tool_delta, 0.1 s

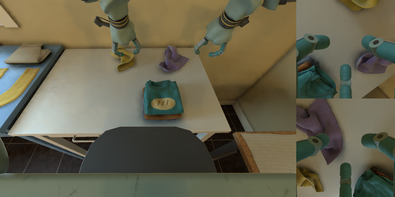R 249 297 479, 0 90 43, -18 42 -89, 50, tips 0 -33 147, 28 16 146, -28 16 147. L -89 296 479, 0 90 43, -17 -42 89, 50, tips 0 33 146, 28 -16 146, -28 -16 147. Base. Head 0 54. Camera 1286, 0 81 58, 100 0 0

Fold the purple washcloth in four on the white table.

R498496507499500500501t500500500i501500500m499500500 L500504508501500500501t500500500i501500500m499500500 E500499
